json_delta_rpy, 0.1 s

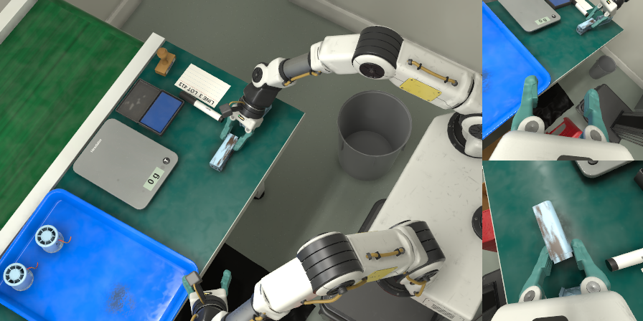R 565 65 21, 16 67 -72, 98 -18 5, 26. L 402 410 134, 52 -60 -61, -77 -63 -4, 72. Camera 76 642 1642, 25 -31 -92, -85 -53 -5

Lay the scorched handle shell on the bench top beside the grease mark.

{"right": {"position": {"x": -0.1, "y": 0.0, "z": -0.6}, "rotation": {"roll": -0.1, "pitch": 0.1, "yaw": -0.1}, "grip": 0.60}, "left": {"position": {"x": -0.5, "y": 0.1, "z": 0.2}}}
